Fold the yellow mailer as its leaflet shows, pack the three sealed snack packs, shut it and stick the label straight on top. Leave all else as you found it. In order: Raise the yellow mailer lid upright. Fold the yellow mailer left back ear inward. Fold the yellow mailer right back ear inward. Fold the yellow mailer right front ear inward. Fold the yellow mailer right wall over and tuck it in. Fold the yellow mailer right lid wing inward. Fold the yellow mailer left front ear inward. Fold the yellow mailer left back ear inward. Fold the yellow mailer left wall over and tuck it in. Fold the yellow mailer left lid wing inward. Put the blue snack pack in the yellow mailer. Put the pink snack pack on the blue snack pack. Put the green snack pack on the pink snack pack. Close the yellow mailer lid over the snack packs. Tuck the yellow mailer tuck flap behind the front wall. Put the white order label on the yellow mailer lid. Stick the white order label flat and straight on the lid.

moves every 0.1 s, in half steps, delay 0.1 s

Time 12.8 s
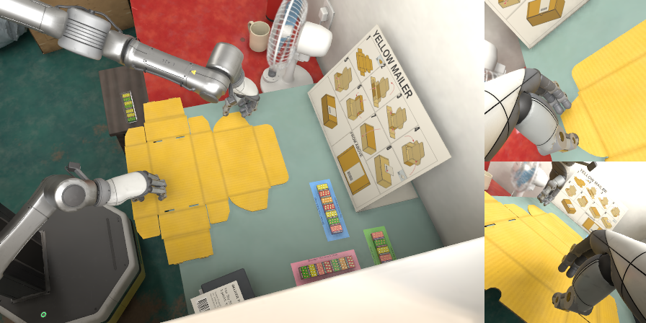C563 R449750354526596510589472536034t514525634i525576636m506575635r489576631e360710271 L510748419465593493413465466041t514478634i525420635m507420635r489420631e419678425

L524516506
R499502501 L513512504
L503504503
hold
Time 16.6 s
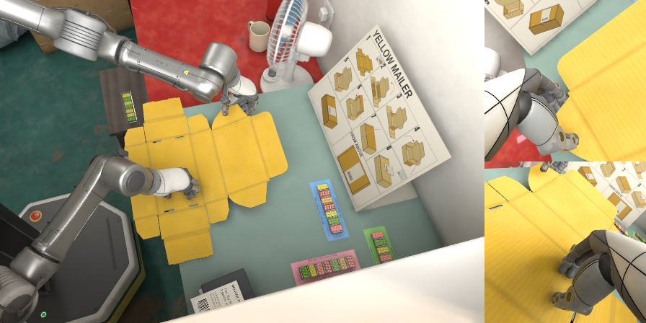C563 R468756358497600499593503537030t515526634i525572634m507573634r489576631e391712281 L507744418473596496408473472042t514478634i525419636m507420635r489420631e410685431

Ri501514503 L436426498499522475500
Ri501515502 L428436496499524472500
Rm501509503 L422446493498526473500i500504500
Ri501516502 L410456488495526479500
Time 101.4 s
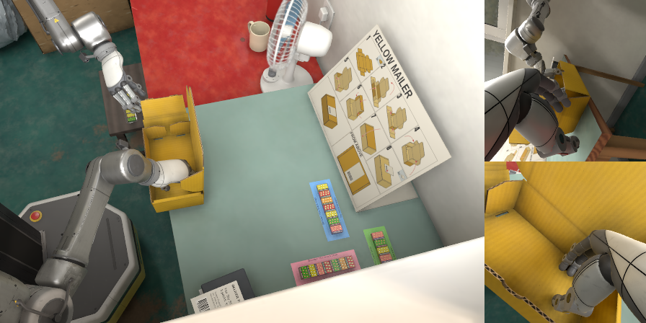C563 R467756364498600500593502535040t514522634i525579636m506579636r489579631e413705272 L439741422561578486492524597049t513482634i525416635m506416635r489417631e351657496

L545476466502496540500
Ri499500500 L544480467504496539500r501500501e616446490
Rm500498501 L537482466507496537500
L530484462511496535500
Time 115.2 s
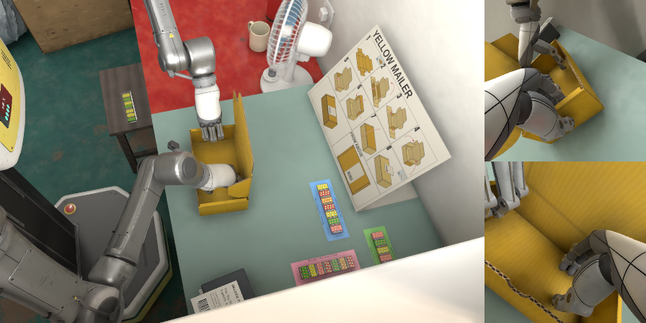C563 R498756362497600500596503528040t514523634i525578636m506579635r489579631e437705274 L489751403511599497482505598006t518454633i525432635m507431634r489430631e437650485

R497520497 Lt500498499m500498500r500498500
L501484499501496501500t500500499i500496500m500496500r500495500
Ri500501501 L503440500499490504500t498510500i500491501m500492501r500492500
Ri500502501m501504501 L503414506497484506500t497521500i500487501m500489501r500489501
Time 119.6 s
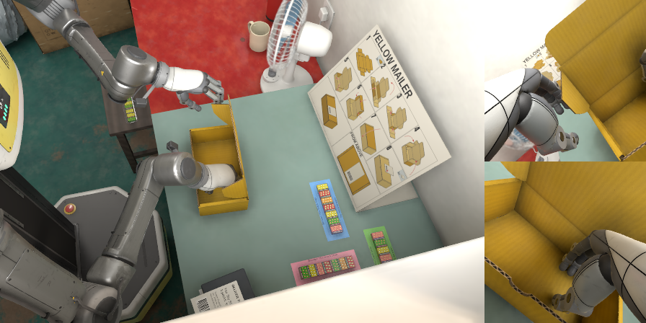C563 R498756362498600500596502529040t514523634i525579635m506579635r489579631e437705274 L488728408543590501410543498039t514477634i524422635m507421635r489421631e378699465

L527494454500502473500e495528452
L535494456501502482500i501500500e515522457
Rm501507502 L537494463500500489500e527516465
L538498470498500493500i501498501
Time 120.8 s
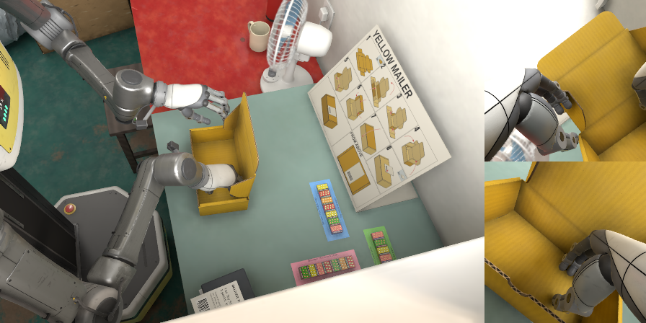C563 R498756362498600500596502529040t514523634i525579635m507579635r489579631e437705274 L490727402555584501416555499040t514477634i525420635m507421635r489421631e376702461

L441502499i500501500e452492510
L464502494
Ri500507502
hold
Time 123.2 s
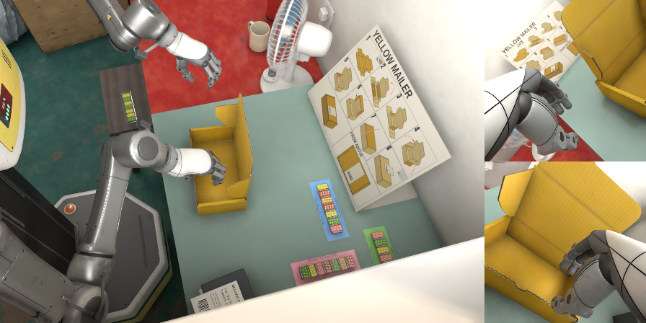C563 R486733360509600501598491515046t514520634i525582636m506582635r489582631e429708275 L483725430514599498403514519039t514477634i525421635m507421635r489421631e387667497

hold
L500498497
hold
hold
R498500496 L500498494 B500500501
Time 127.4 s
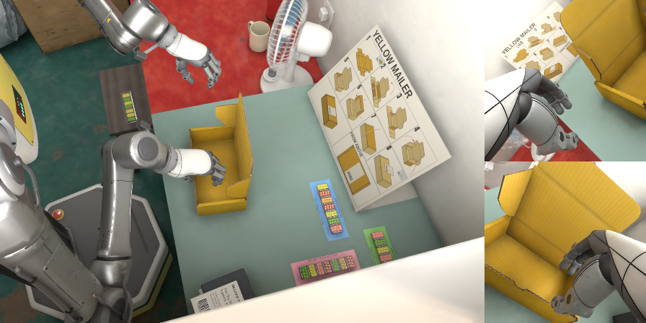C563 R486733359509600501598491515046t514520634i525582636m506582635r489582631e439716274 L483725429514599497403514519039t514477634i525421635m507421635r489421631e384680495

hold
hold
Re493508507 L499498499
Re464522521
Re436530536
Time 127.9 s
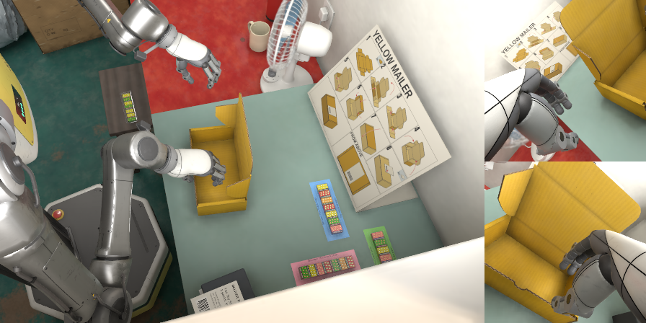C563 R486733359508600501598491515046t514520634i525582636m506582635r489582631e438717275 L483726429514599497403514520039t514477634i525421635m507421635r489421631e384681495

Re424528544
Re424524550
Re439518542
hold
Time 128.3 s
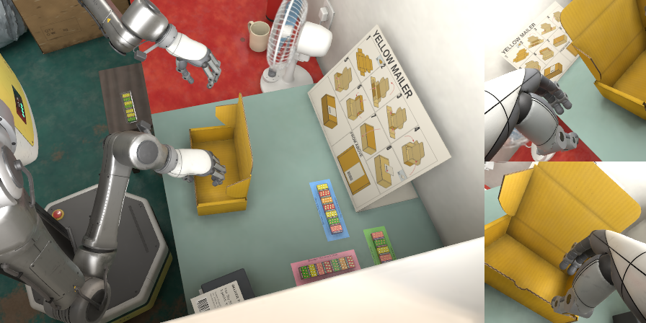C563 R486733359508600501598492516046t514520634i525582636m506582635r489582631e423723283 L482725430514599497403514519039t514477634i525421635m507421635r489421631e385681495

hold
hold
hold
hold
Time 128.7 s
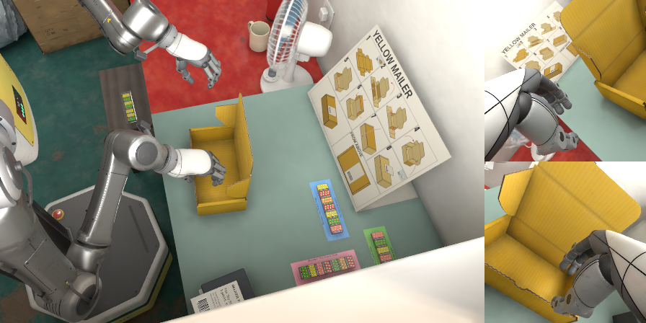C563 R486733359508600501598492515046t514520634i525582636m506582635r489582631e419724286 L483725430514599497403514519039t514477634i525421635m507421635r489421631e385681495

R483500457500510508500
R474500413499520516500
R500498397499518513500
R539496402499514507500
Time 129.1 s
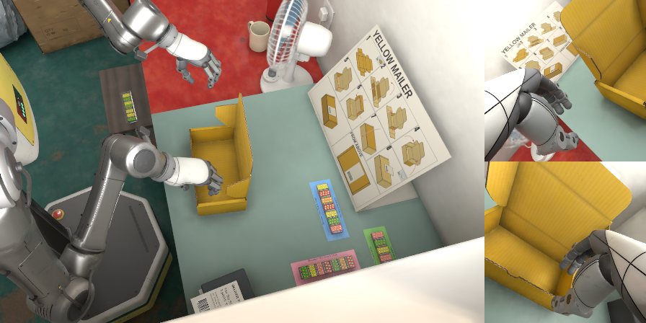C563 R483733351503600501600497508046t514520634i525582636m506582635r489582631e414723282 L483726430514599497403514520039t514477634i525421635m507421635r489421631e385681495

R570496418499510501500e535484456
R590496436497506500500e555484464
R602498458499504499500e570486483
R607498476e578490498
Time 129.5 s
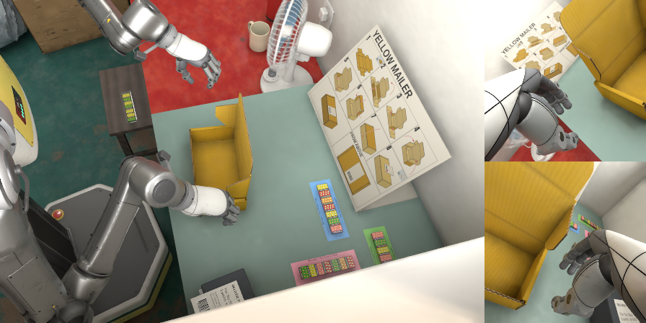C563 R497733333499600500600501501046t514520634i525582636m506582635r489582631e420719273 L483725429514599497403514519039t514477634i525421635m507421635r489421631e385681495

R608498486e584490507
R610498490e585486511
R611498492e583482514
R611500492e578478515
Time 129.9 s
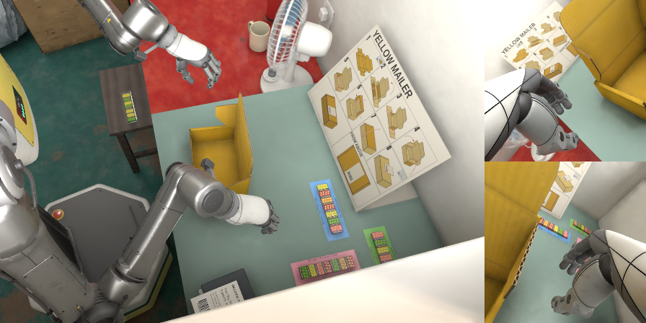C563 R520733330499600500600501500046t514520634i525582636m506582635r489582631e437717273 L483725429514599497403514519039t514477634i525421635m507421635r489421631e385681495

R610500490
R610500493
R610502499
R606506509500498497500
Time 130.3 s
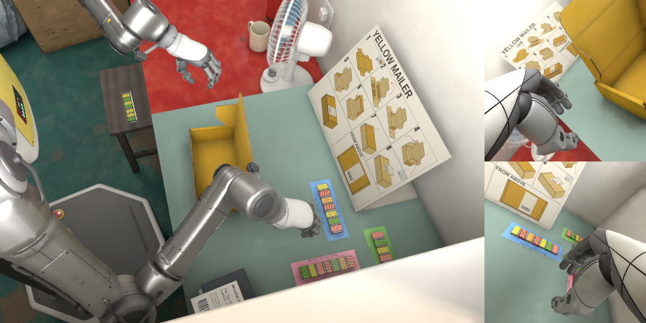C563 R545733328499600500600501500046t514520634i525582636m506582635r489582631e454712277 L483725429514599497403514519039t514477634i525421635m507421635r489421631e384681495

R592520536500490497500
R572534564500482497500
R555542581500478497500
R547542585500478497500
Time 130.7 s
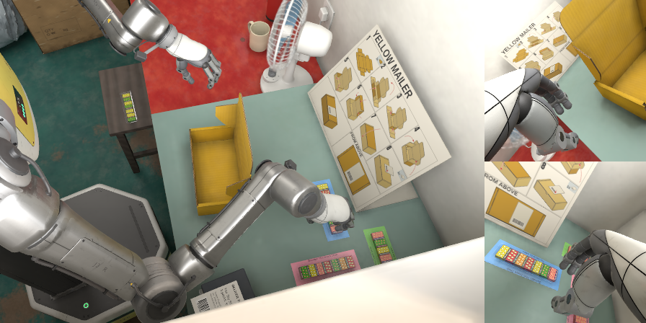C563 R565738335499600500600501507046t514520634i525582636m506582635r489582631e468707286 L483725429514599497403514519039t514477634i525421635m507421635r489421631e384681495

R534532567500482497500
R520522546500488497500
R508512524500494497500
R499504510
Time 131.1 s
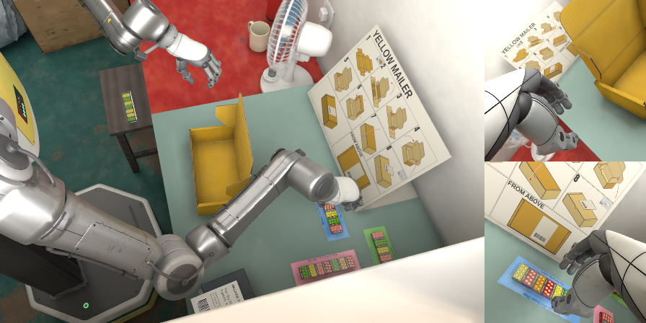C563 R573745349499600500598501519046t514520634i525582636m506582635r489582631e475704296 L483726429514599497403514519039t514477634i525421635m507421635r489421631e384681495

hold
R497498500
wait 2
R497498500
hold
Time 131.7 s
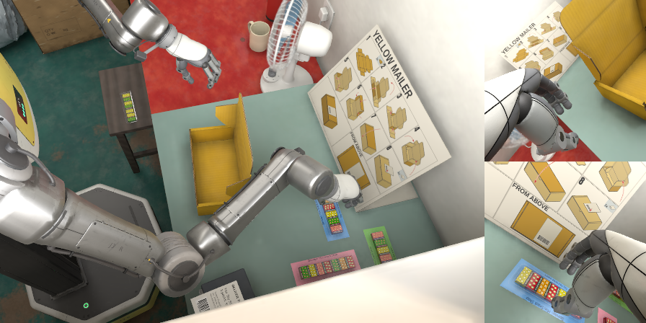C563 R574746350500600500598500520046t514520634i525582636m506582635r489582631e475704297 L483725429514599497403514519039t514477634i525421635m507421635r489421631e384681495

hold
R499498501
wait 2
R497522500
R496544499
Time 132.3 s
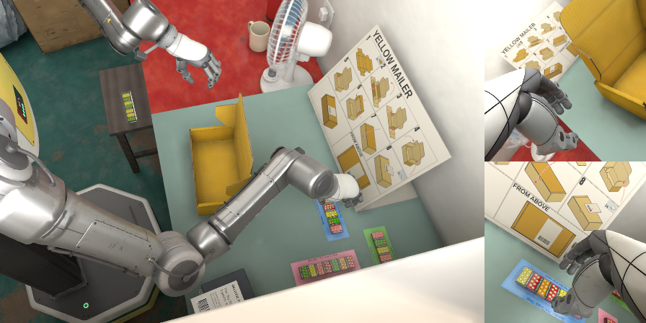C563 R574746351500600500598500520046t514520634i525582636m506582635r489582631e475704297 L483725429514599497403514519039t514477634i525421635m507421635r489421631e384681495

R496546499
R499534499
R499524499
R497516500
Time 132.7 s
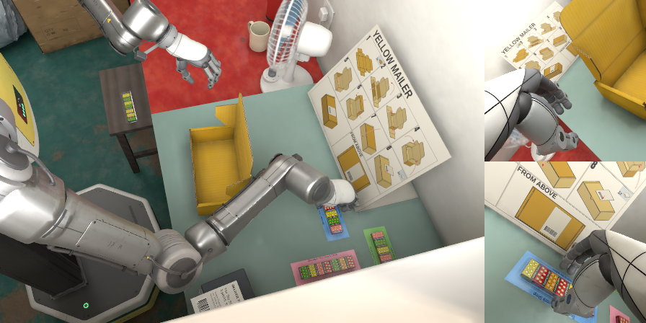C563 R573755350500600500598500520046t514520634i525582636m506582635r489582631e473706299 L483725429514599497403514519039t514477634i525421635m507421635r489421631e384681495

R496508499
R497502500
hold
hold
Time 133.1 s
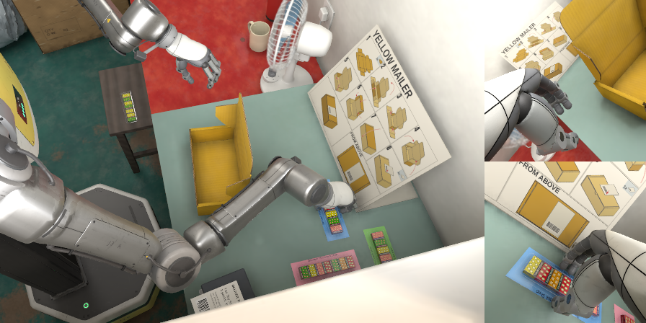C563 R573757350500600500598500520046t514520634i525582636m506582635r489582631e473706299 L482725429514599497403514520039t514477634i525421635m507421635r489421631e384681495

Rt500503500i500495499m500497500r500496500
Rt501504500i500494499m500496500r500495500
Rt501504500i500494500m500496500r500495500
Rt500499500i500501500m500496500r500495500
Rm500496500r500495500
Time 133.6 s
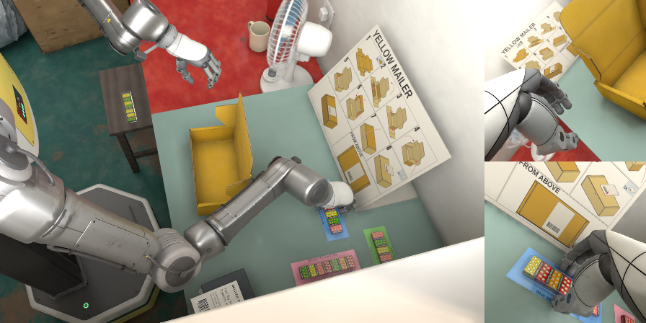C563 R573757350500600500598500520042t514521634i525579636m506578635r489577631e473706299 L482725429514599497403514519039t514477634i525421635m507421635r489421631e384681495

Rm500496501r500495500
Rm500496501r500495500
Rm500496500r500499500
Rm500495500
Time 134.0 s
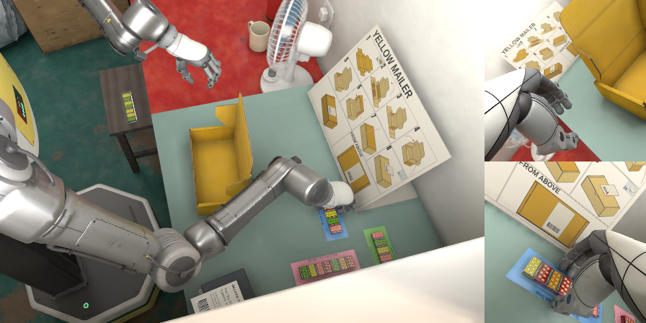C563 R573757351501600500598500520041t514520634i525580635m506574635r489572632e473706299 L483725429514599497403514519039t514477634i525421635m507421635r489421631e384681495

Rt500501500m500495500
Rt500502500m500501500r500499500
Rt501508499i500497500m500500499
Rt501509499i500496500r500498499
Rt501509499m500498500
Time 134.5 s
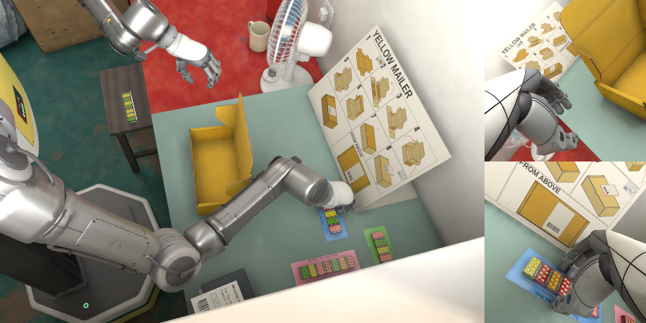C563 R573757351500600500598500520040t514520634i525580635m506572635r489572632e473706299 L482725429514599497403514519039t514477634i525421635m507421635r489421631e384681495

R499496499t501508499m500498500
R499490499t501510499i499496499m500497500r500499500
R499464499t501509499i499495499m500496499e511490488
R499426499t501510499i499494499m500495499r500499500
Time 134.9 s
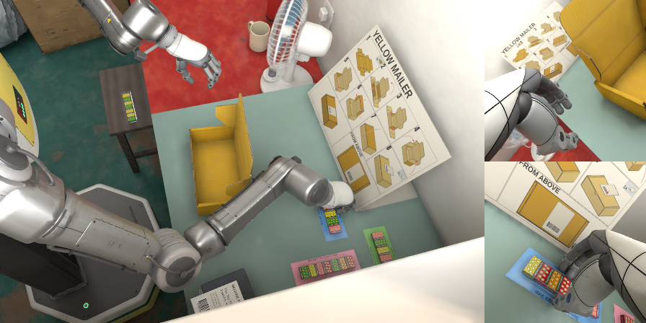C563 R573756350500600500598500520036t514523634i525578636m506572635r489572631e473706299 L483726429514599497403514519039t514477634i525421635m507421635r489421631e384681495

R499400499t501511498i500493499r500498499
R497396500t501513498i500492499m500495499
R497418500t501514497i500491498m500494498
R500458500t501515497i499490498
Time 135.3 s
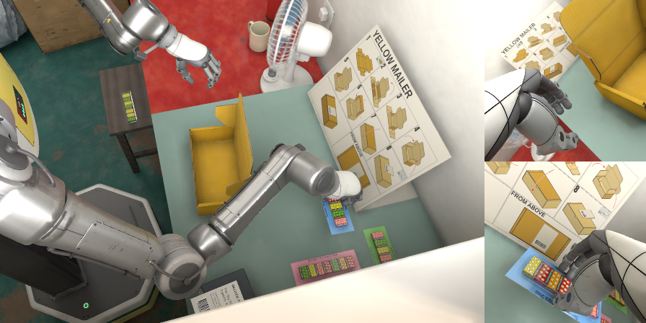C563 R573736350501600500598499520034t514524634i525578636m506571636r489571631e477702295 L482725429514599497403514519039t514477634i525421635m507421635r489421631e384681495

Rt501515497m500494498r500499500
Rt501515497i499491498
Rt501515497
R479496481500506500500t501515497
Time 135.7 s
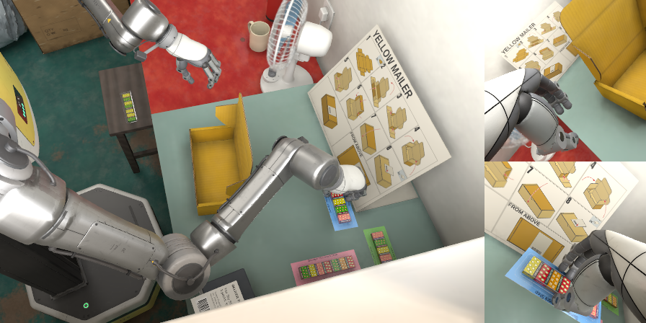C563 R573734350500600500598500520034t514524634i525577636m507571635r489571631e478701295 L483725429514599497403514519039t514477634i525421635m507421635r489421631e384681495

R449496450501518499500t501515497
R425498425500528497500t501515497
R416498417500532497500t501515497
R418498418499532499500t501515497
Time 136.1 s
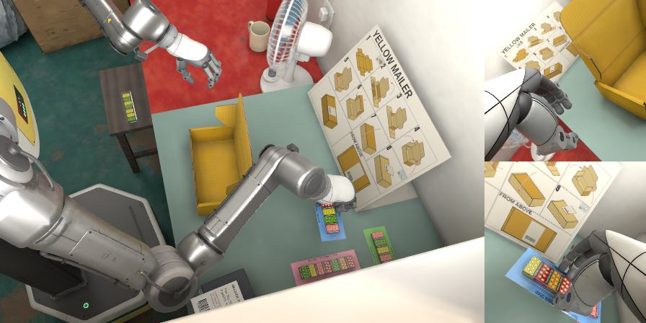C563 R565733341501600500600499509034t514524634i525577636m507571635r489571631e469706288 L483725429514599497403514520039t514477634i525421635m507421635r489421631e384681495

R419498420499530499500t501515497e430526457
R418498421499532499500t501515497e428524460
R412498427499532499500t501515497e424524470
R405498447499528499500t501515497e420524480
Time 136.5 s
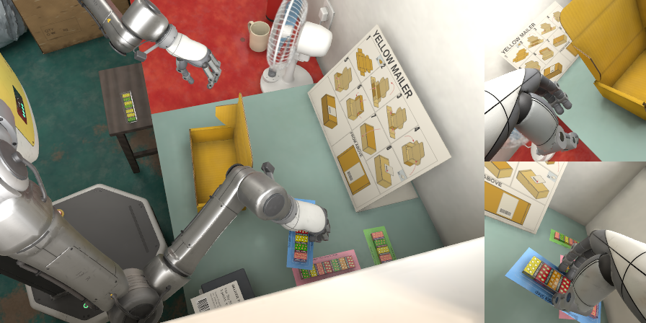C563 R547733324504600500599496486034t514524634i525577636m507571635r489571631e453713278 L483725429514599497403514520039t514477634i525421635m507421635r489421631e384681495

R394498476498520496500t501515497e418524492
R387498501497516494500t501515497e415524500
R385498516496514496500t501515497
R385498521496512496500t500515497
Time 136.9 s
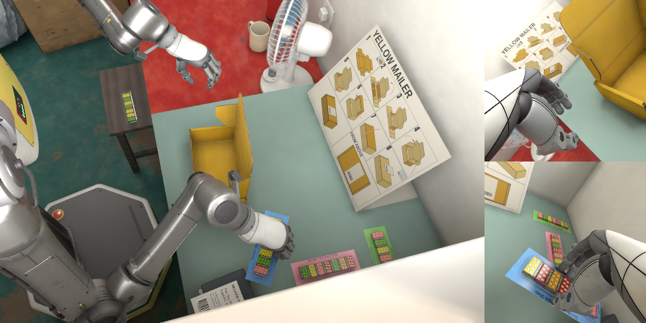C563 R526732317507600498595492470034t514524634i525577636m507571635r489571631e434718275 L482725429514599497403514520039t514477634i525421635m507421635r489421631e385681495

R385500521497512494500t500515497
R392500525498506496500t500516497e421510509
R405500532499494499500t500516497
R426502535499482499500t500515497
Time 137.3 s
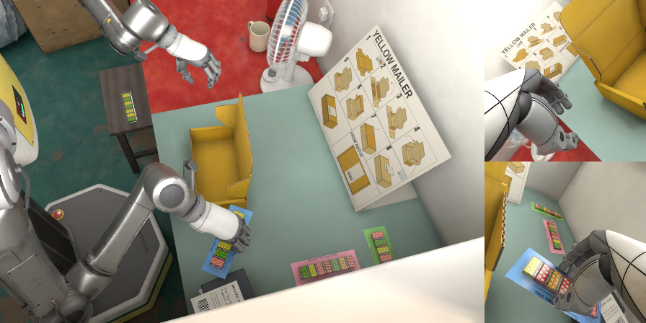C563 R502732321512599496592487463034t514524634i525577636m507571635r489571631e415721277 L482725429514599497403514520039t514477634i525421635m507421635r489421631e385681495

R443502538500470500500t500515497
R456502538501462501500t500515497
R463502542501460501500t500515497e497484462
R471502555500464503500t500515497m500494498
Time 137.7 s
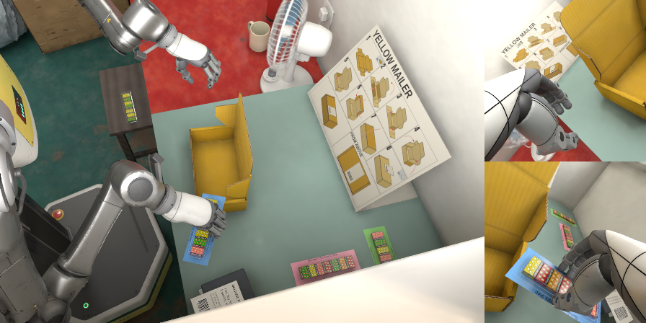C563 R488732330513599498598486485034t514524634i525577636m507571635r489571631e406719270 L482725429514599497403514519039t514477634i525421635m507421635r489421631e385681495

R479500573500470503500t500515497
R486500591502478504500t500515497
R497500606502484504500t500515497e547526579
R504498613502488504500t500515497e554526591
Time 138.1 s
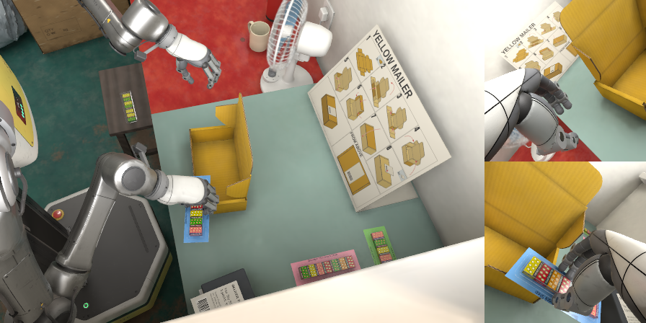C563 R484733344512599500599488503034t514524634i525577636m507571635r489571631e410721276 L483725429514599497403514519039t514477634i525421635m507421635r489421631e385681495

R507498613502488504500t500515497e553520596
R515508601502490507500t500515497e556512584
R529528584500492511500t500515497e576500554
R536554555499494513500t500515497e565494524
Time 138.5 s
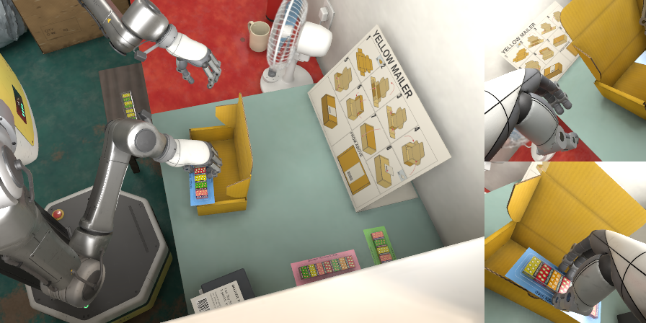C563 R486734368508600501599492511034t514524634i525577636m507571635r489571631e421725295 L482725430514599497403514519039t514477634i525421635m507421635r489421631e385681495

R538580524499498510500t500515497e531496499
R526584505502500507500t500515497e505498488
R511568497t500515497e495500485
R504546496t500515497
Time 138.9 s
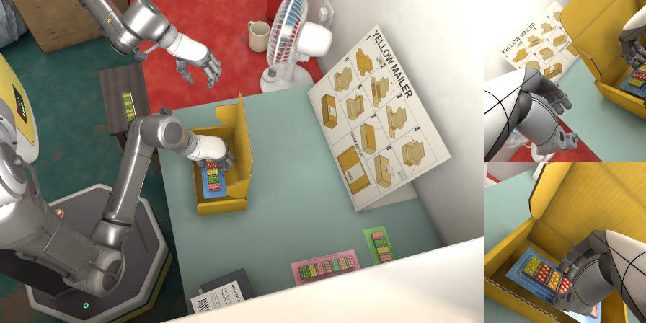C563 R493749376500600499599500514034t514524634i525577636m507571635r489571631e430724298 L483726430514599497403514520039t514477634i525421635m507421635r489421631e385681495

R501528496t500515497
R501514496t500515497
Rt500515497m499493498
R498500496t500515496m499491497
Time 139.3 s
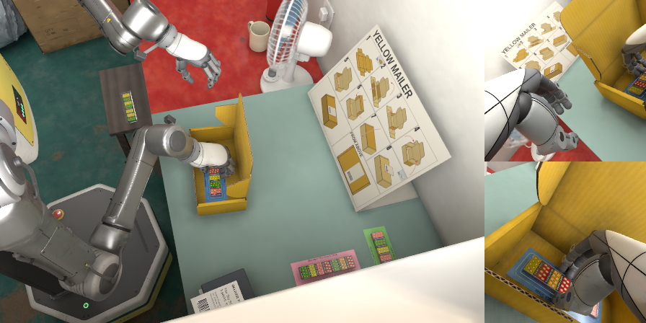C563 R494756376500600500599500514031t514525634i525573635m507571636r489571631e429724296 L482725430514599497403514519039t514477634i525421635m507421635r489421631e385681495

Rt500515496i500497499
Rt500515496
R499500499t500508499i500498500m500495499r500499500
Rt500500501i499500500m500500501r500500501
Rt500499500i500501500m500501500r500501500
hold
Rt500500499i500501500m500501500r500502499
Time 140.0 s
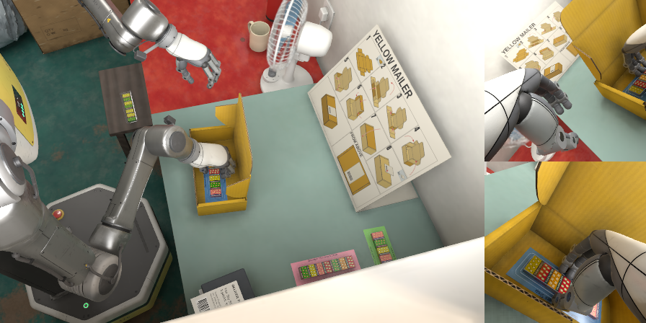C563 R494756376500600500599500514034t514523634i525574635m506572636r489572631e429724296 L482725430514599497403514519039t514477634i525421635m507421635r489421631e385681495

Rt500499500i500501500m500502500
Rt499495500i500505500m500506500r500505500
Rt499494500i500507501m500512500r500509500
Rt499494500m500512500
Rt500498500m501510500r500505500
Rt500501500
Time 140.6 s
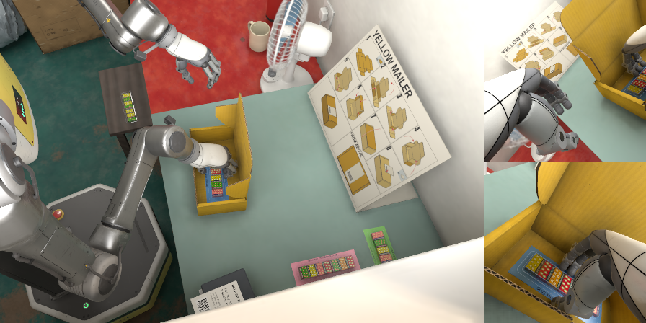C563 R494756376500600500599500514047t513518634i524580635m506582635r489581631e429724296 L482725430514599497403514519039t514477634i525421635m507421635r489421631e385681495

Rt500502500
Rt500502500i501502500m500498500
Rm500496500
R493476496500500497500m500495500
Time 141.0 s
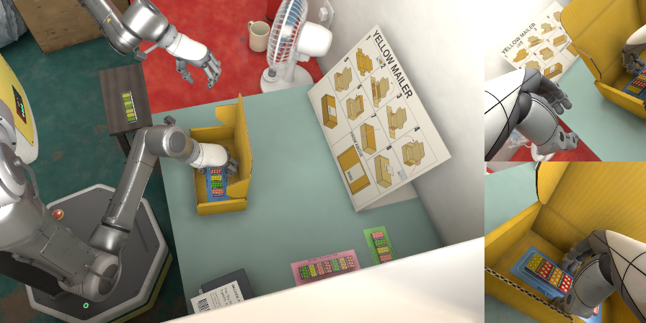C563 R494756376500600500599500514048t513519634i525581635m507585635r489582631e429724296 L482725430514599497403514519039t514477634i525421635m507421635r489421631e385681495

R480432492500500492500i500502500
R463406482502500483500i499500500e485500486
R449406464503500473500e470498462
R448426447503508473500i500499500e454496455
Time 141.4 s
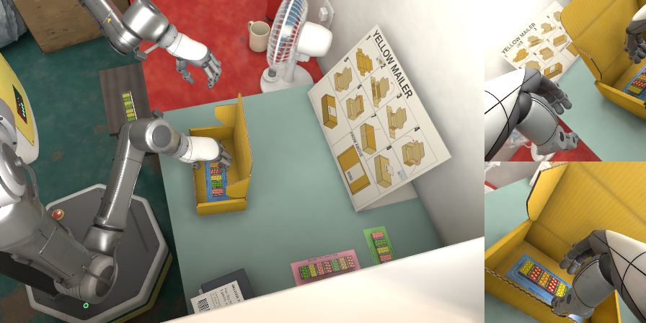C563 R489742373510599501599490514046t514520634i525583635m507582635r489582631e427725295 L483726430514599497403514520039t514477634i525421635m507421635r489421631e385681495

R458456439501522479500e446498469
R472480436499532486500e448500482
R485494434500536489500e453500486
R506496426498538490500e466498487
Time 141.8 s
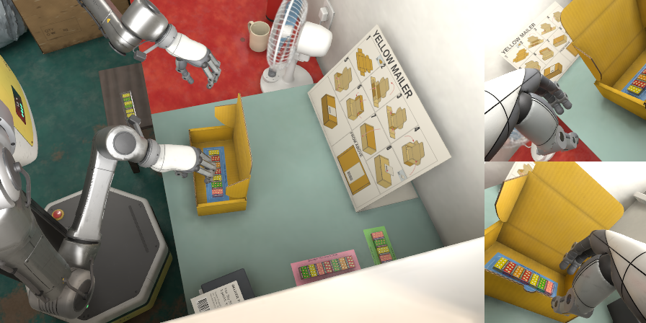C563 R482733360524597500597476497046t514520634i525582635m507582635r489582631e416724287 L482725429514599497403514520039t514477634i525421635m507421635r489421631e385681495

R532496412498540496500e487496488
R553498405499540499500e505498491
R561498404497538500500e517500494
R566498408499538501500e524500498
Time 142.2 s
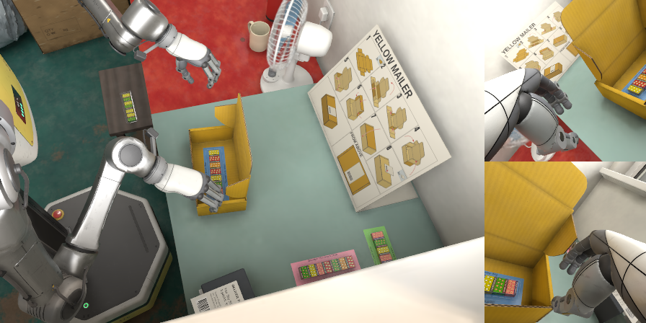C563 R490733342526596492591473470046t514520634i525582635m507582635r489582631e412723284 L482725429514599497403514519039t514477634i525421635m507421635r489421631e385681495

R570496412500538500500e519504518
R576498415501538501500e520508537
R583498422504536504500
R589500427507534507500
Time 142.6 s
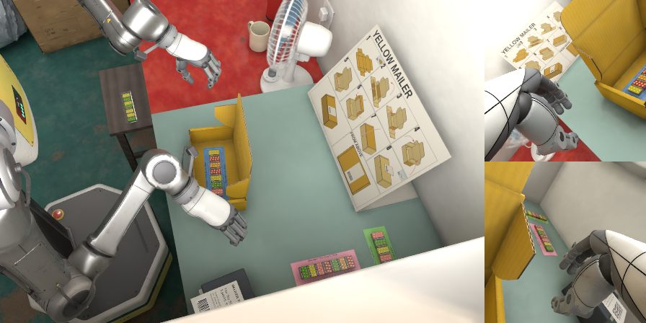C563 R506732324521597487580475446046t514520634i525582635m507582635r489582631e416724287 L482725429514599497403514519039t514477634i525421635m507421635r489421631e385681495

R594500429509534508500
R594500429507536510500e591492522
R594498431509534508500e598484517
R597502437509534508500e598478520
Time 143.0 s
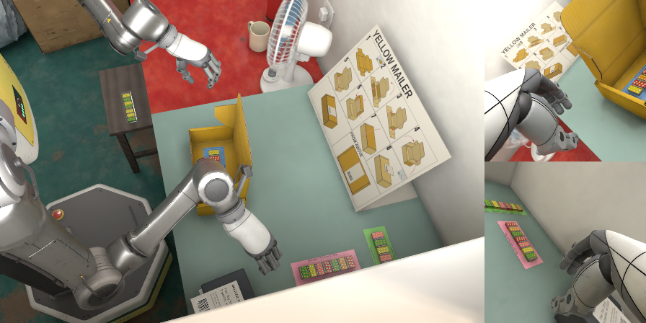C563 R525733309511599489565485426046t514520634i525582635m507582635r489582631e431724293 L483726429514599497403514519039t514477634i525421635m507421635r489421631e385681495

R598508447509536508500
R601516471509536505500
R603528500506532503500
R600536522506530503500
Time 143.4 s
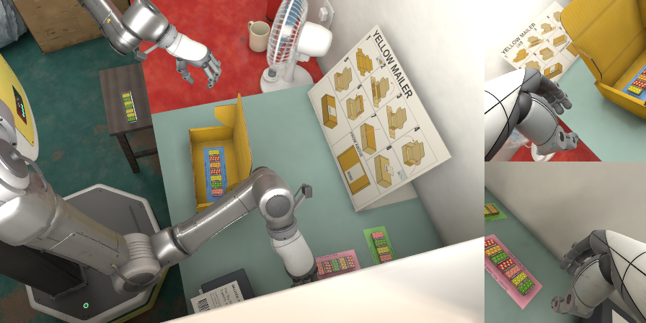C563 R547736301502600495545494411046t514520634i525582635m507582635r489582631e452718300 L483725429514599497403514519039t514477634i525421635m507421635r489421631e384681495

R599538529507530501500
R586532528506526500500
R563524520504520498500
R537514513504512498500
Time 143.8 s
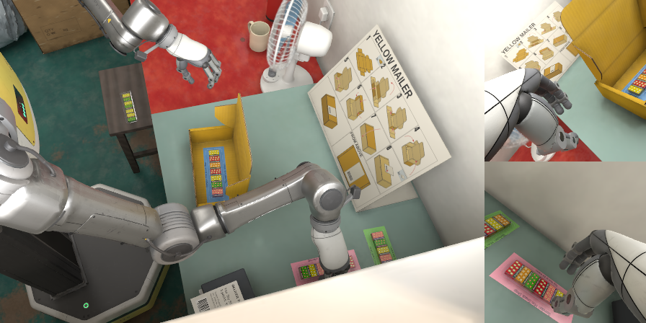C563 R566744307499600499526499403046t514520634i525582635m507582635r489582631e472707313 L483726429514599497403514519039t514477634i525421635m507421635r489421631e384681495

R514504505
hold
R499498499
hold
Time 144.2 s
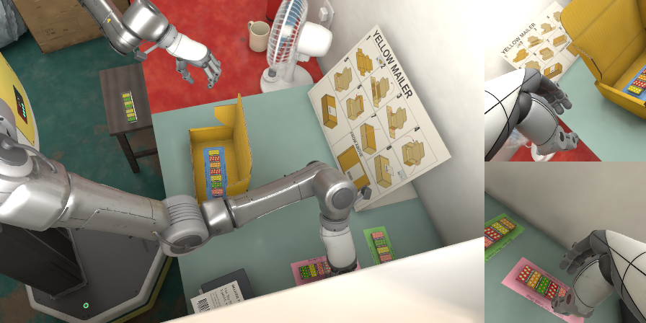C563 R570745308500600500522500403046t514520634i525582635m507582635r489582631e477703316 L482725429514599497403514520039t514477634i525421635m507421635r489421631e384681495

R499512499499502499500
R498536496
R498546496500502500500e503498497
R497540497
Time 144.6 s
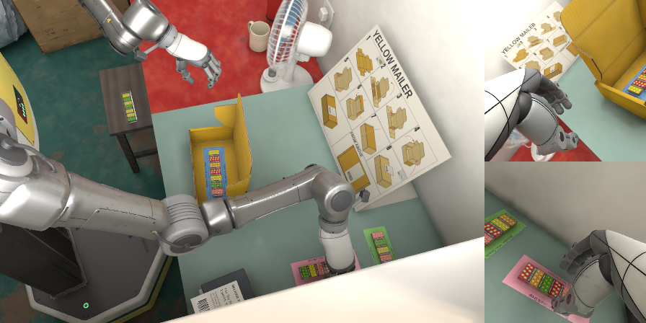C563 R570751308500600500522500402046t514520634i525582635m507582635r489582631e477703316 L483725429514599497403514519039t514477634i525421635m507421635r489421631e384681495

R497528497
R497520500
R497512500
hold
